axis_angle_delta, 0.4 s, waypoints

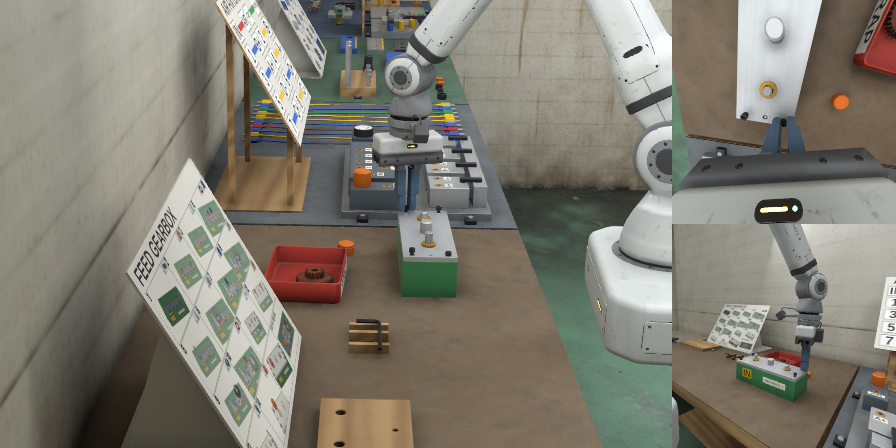R 469 -172 83, 0 0 -100, 94 35 0, 8. Base. Camera 408 1660 672, 9 -94 -33, -99 -10 1

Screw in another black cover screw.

position: 0.0 0.1 -0.1; rotation: 0.00 -0.01 -1.00 55.5; gripper: 0.0
base: 0.0 0.0 0.0
